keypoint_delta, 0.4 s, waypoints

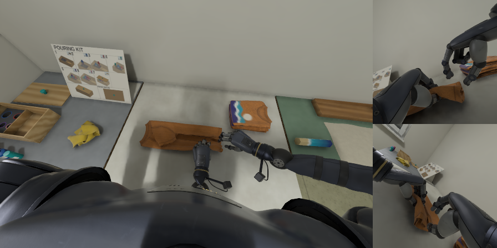R 181 566 219, -39 87 31, -68 -50 54, 30, tips 15 24 125, 24 69 126, 6 69 125, -10 40 66, -22 40 58. L 109 590 220, 30 66 69, 14 68 -72, 0, tips 15 -37 126, 21 -53 126, 4 -50 126, -13 -47 122, -27 -49 109. Base. Head 8 60. Camera 638, 0 87 50, 100 0 0

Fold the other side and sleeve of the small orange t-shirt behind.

R508498520529512473504515482t500493500i500507500m500507500r500500499l501499501 L500489503501503496500497503t502478492i499514495m501507496r500499500l500499500 B500500500 E501500
